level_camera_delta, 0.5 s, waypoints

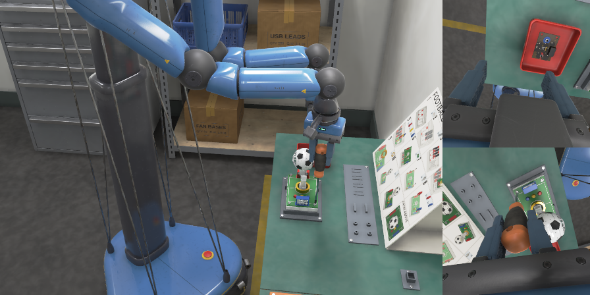R 238 834 1062, 0 100 0, -92 0 39, 33. L 268 929 1392, 0 100 0, -15 0 -99, 84. Base. Camera 1045, -2 60 80, 100 3 0

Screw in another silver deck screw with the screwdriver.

R501501501500373500467 B500500500
